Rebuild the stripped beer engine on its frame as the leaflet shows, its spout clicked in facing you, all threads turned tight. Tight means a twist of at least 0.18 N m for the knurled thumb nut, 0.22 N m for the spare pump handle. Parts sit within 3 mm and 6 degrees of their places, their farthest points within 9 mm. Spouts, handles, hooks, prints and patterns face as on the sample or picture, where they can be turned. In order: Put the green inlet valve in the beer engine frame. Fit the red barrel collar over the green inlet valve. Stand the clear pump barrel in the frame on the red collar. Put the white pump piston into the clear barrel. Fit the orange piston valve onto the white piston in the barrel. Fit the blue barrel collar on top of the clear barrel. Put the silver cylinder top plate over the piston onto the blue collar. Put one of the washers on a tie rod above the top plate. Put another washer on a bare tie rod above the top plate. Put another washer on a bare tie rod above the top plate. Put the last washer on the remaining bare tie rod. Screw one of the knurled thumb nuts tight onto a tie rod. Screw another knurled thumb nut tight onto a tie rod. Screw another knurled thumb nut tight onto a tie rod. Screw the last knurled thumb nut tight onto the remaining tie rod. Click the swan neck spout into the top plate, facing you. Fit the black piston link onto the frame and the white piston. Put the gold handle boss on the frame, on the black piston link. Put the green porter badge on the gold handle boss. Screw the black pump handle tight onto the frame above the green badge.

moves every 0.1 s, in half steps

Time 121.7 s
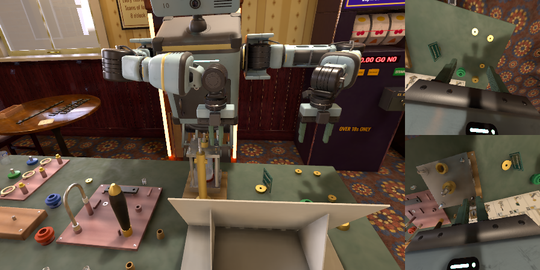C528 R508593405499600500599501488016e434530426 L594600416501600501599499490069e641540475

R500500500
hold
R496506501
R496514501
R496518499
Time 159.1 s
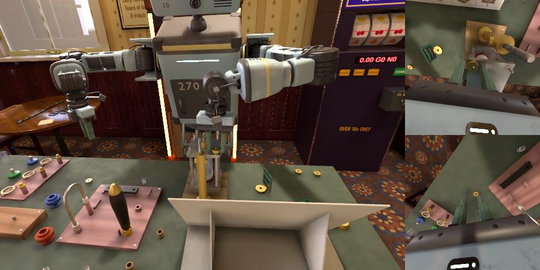C528 R385600440501600501578500438026e351540509 L509598403502600500401502512034e584536415

L500500500500394500500
L500500500500394500500e500496500
L500500500500394500500
L499500502500394500500
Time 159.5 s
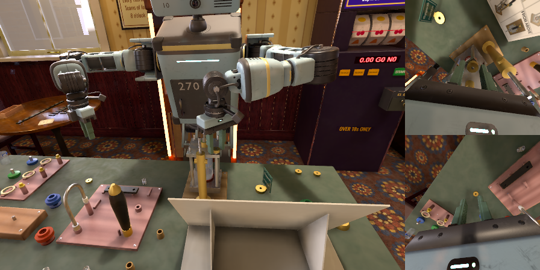C528 R385600440501600501578500438026e351540509 L509598403502600500423501437034e584535415

L500500500500394500500e500496500
L500500500500394500500
L500500500500394500500
L500500500500394500500e500496500
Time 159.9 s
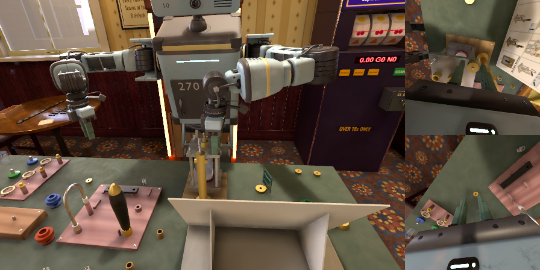C528 R385600440501600501578500438026e351540509 L509598403501600500492500400034e584535415

L500500500500394500500
L499500502502394501500e500494500
L499500502502394501500
L501500498500394500500
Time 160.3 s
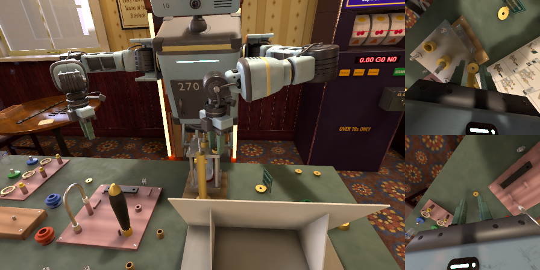C528 R385600440501600501578500438026e351540509 L509598403501600500566499425034e584534415

L501500498500394500500e502496501
L500500500500394500500
L500500500500394500500
L500500500500394500500e502496501
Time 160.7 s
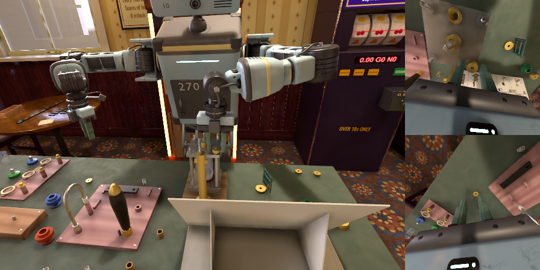C528 R385600440501600501578500438026e351540509 L509598403501600500600499496034e584534415

L500500500500394500500
L500500500500394500500e496490501
L500500500500394500500
L498498499500418500500
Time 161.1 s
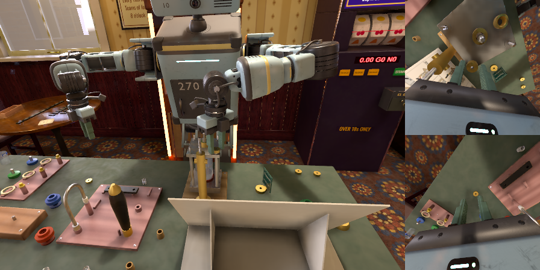C528 R385600440501600501578500438026e351540510 L509598403501600500574499567034e584532415

L500502500500460500500
L500500500
hold
hold
L500500500500500500466
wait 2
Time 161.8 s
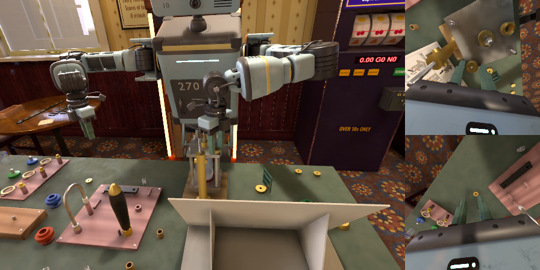C528 R385600440501600501578500438026e351540509 L509598403501600500566499575034e584532415

hold
hold
hold
hold
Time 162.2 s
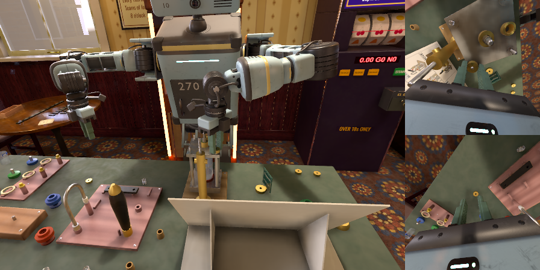C528 R385600440501600501578500438026e351540509 L509598403501600499567500575024e584532415

hold
L500500500500524500500
L500500500500568500500
L500500500500596500500e502502501
